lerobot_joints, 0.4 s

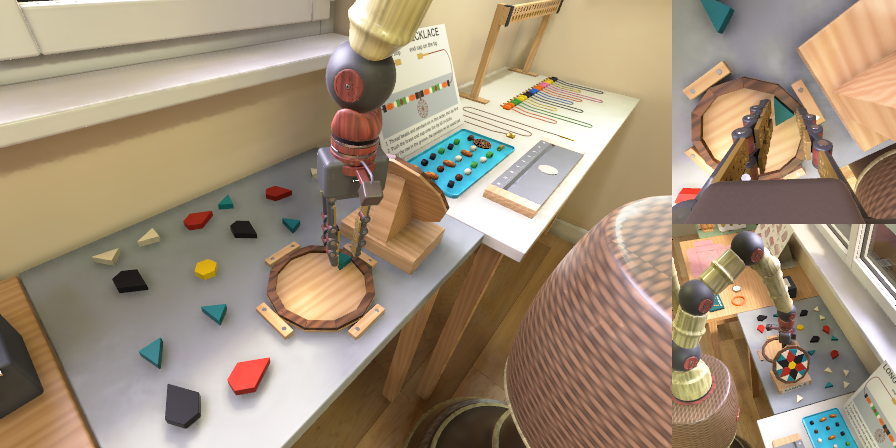R joints -43 24 29 107 0 19 50, 378 330 803, 0 0 -100, -11 -99 0, 31. Torso joints 223. Camera 7 527 1202, 69 -33 -64, -39 -92 5
{"j1.pos": -43.4, "j2.pos": 24.4, "j3.pos": 28.8, "j4.pos": 107.3, "j5.pos": 0.0, "j6.pos": 19.1, "j7.pos": 50.0, "grip.pos": 23, "t1.pos": 222.8}

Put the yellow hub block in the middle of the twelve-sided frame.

{"j1.pos": -46.1, "j2.pos": 26.0, "j3.pos": 25.9, "j4.pos": 102.6, "j5.pos": 0.7, "j6.pos": 24.8, "j7.pos": 54.9, "grip.pos": 34, "t1.pos": 222.8}
